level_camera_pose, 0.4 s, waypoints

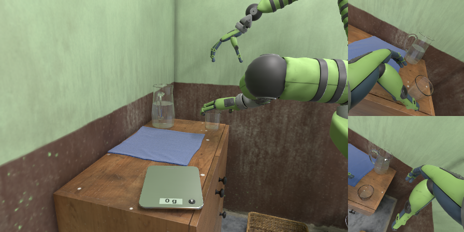R 273 89 1299, 0 100 0, -95 0 32, 118, tips 15 -28 141, 23 111 144, 6 111 144. L 200 305 1088, -12 58 81, 99 0 14, 112, tips 15 22 142, 23 -105 144, 6 -105 144. Camera 421, 0 29 96, 100 -1 0
R568522575500600500405500532118t500500500i500500500m500500500 L550576522488558581599500514112t500500500i500500500m500500500

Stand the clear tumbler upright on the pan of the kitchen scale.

R571522575500600500405500531118i501500500 L548590543488558581599500514112m500499500
